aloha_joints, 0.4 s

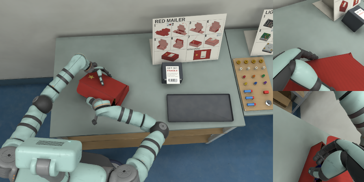R joints 62 37 -57 118 68 -83 49, 443 10 117, 11 -3 -99, 52 85 3, 16, tips 13 25 104, 18 53 105, 5 53 105. L joints 74 14 -33 39 103 -90 62, 603 -24 102, -59 -57 -57, -78 22 58, 81, tips 21 16 101, 19 -91 103, 6 -97 104. Torso joints 208. Base. Camera 70 -272 1395, 36 5 -93, 15 -99 1
[1.298, 0.244, -0.581, 0.680, 1.803, -1.567, 1.077, 1.00, 0.021, 0.016, 0.101, 0.019, -0.091, 0.103, 0.006, -0.097, 0.104, 1.079, 0.648, -0.993, 2.056, 1.180, -1.447, 0.851, 0.19, 0.013, 0.025, 0.104, 0.018, 0.053, 0.105, 0.005, 0.053, 0.105, 0.208, 0.000, 0.000, 0.000]

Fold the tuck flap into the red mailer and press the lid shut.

[1.279, 0.252, -0.590, 0.722, 1.794, -1.568, 1.105, 0.93, 0.008, 0.007, 0.104, 0.017, -0.087, 0.105, 0.001, -0.075, 0.107, 1.038, 0.632, -1.022, 2.096, 1.051, -1.468, 0.849, 0.24, 0.013, 0.025, 0.104, 0.018, 0.054, 0.105, 0.001, 0.060, 0.106, 0.209, 0.000, 0.000, 0.000]
